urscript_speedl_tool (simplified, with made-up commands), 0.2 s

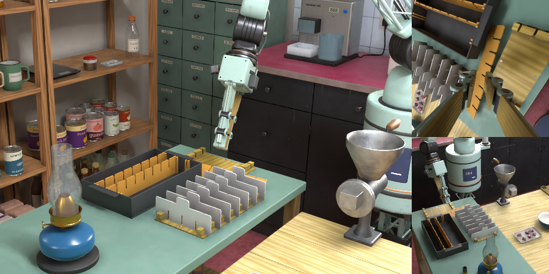R 64 642 1680, -21 88 -43, 30 48 82, 20. Camera 747, 1 35 94, 100 -3 0

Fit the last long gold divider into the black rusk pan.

speedl(in_tool([-0.057, 0.065, 0.043, 0.16, 0.14, 0.51]), a=5)
rq_move(226)
